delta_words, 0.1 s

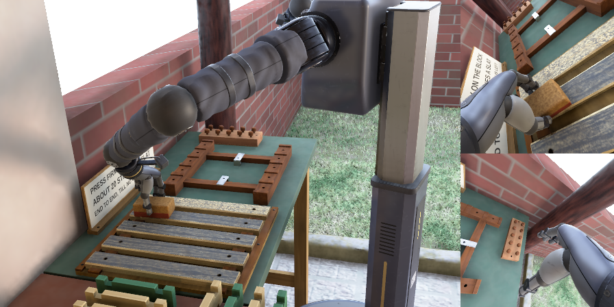R 113 406 1679, 0 100 0, -83 0 55, 96, tips 15 -12 123, 21 106 124, 4 106 125, -13 107 122, -28 104 102. L -242 649 1201, 0 100 0, -30 0 -95, 48, tips 19 -14 124, 23 -77 125, 5 -76 125, -10 -43 56, -22 -42 51. Base. Camera 691, -2 39 92, 100 5 0

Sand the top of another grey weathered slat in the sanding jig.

R left 2 tipaway 0 L left 35 down 7 away 11 tipaway 0 close 15t500456485i498522495m500521493r500501500l500500500 B500500500
